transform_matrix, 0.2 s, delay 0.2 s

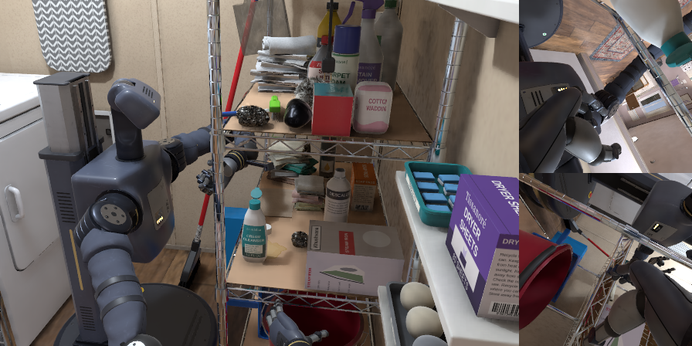R 539 -248 605, 39 88 -28, -92 40 -4, 96, tips 15 -12 123, 21 106 124, 4 106 125, -13 107 122, -28 104 102. L 261 -2 856, -29 -80 52, 29 45 85, 33, tips 15 -14 124, 16 -79 125, 6 -44 74, -10 -40 66, -22 -39 59. Camera 551 -1037 1347, -13 90 -41, 99 15 1
right matrix: -0.079 -0.916 0.393 0.539 -0.267 0.399 0.877 -0.248 -0.961 -0.035 -0.276 0.605; gripper: 0.096; thumb: 0.015 -0.012 0.123; index: 0.021 0.106 0.124; middle: 0.004 0.106 0.125; ring: -0.013 0.107 0.122; little: -0.028 0.104 0.102
left matrix: 0.912 0.290 -0.289 0.261 -0.396 0.445 -0.803 -0.002 -0.105 0.847 0.521 0.856; gripper: 0.033; thumb: 0.015 -0.014 0.124; index: 0.016 -0.079 0.125; middle: 0.006 -0.044 0.074; ring: -0.010 -0.040 0.066; little: -0.022 -0.039 0.059

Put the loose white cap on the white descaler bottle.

right matrix: -0.079 -0.916 0.393 0.539 -0.267 0.399 0.877 -0.247 -0.961 -0.036 -0.276 0.605
left matrix: 0.935 0.342 -0.089 0.295 -0.298 0.629 -0.718 0.011 -0.190 0.698 0.690 0.877; gripper: 0.034; thumb: 0.015 -0.013 0.124; index: 0.015 -0.081 0.125; little: -0.021 -0.039 0.059
